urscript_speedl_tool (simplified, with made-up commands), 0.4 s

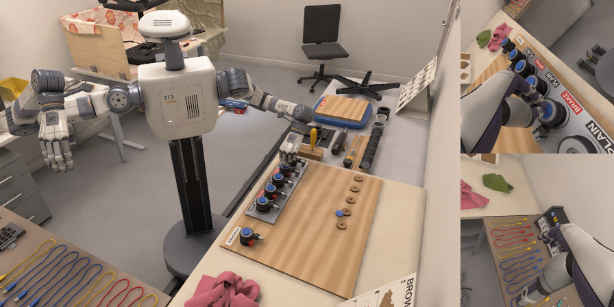R -503 543 788, 0 100 0, 25 0 -97, 96, tips 15 -12 123, 21 106 124, 4 106 125, -13 107 122, -28 104 102. L 196 868 1137, 0 100 0, 62 0 78, 0, tips 15 -45 123, 23 -52 125, 6 -51 125, -9 -41 57, -21 -41 52. Base. Camera 959, -3 58 81, 100 5 0

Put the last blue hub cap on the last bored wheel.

right: speedl(in_tool([0.000, 0.000, 0.000, 0.00, 0.00, 0.00]), a=5)
right: rq_move(0)
right: set_thumb([0.000, 0.000, 0.000])
right: set_index([0.000, 0.000, 0.000])
right: set_middle([0.000, 0.000, 0.000])
right: set_ring([0.000, 0.000, 0.000])
right: set_little([0.000, 0.000, 0.000])
left: speedl(in_tool([-0.175, -0.055, -0.011, -0.03, -0.05, -0.36]), a=5)
left: rq_move(160)
left: set_thumb([-0.004, 0.079, 0.011])
left: set_index([0.002, -0.056, 0.006])
left: set_middle([0.001, -0.057, 0.006])
left: set_ring([0.000, 0.001, 0.011])
left: set_little([0.000, 0.001, 0.010])
set_base([0.000, 0.000, 0.000])
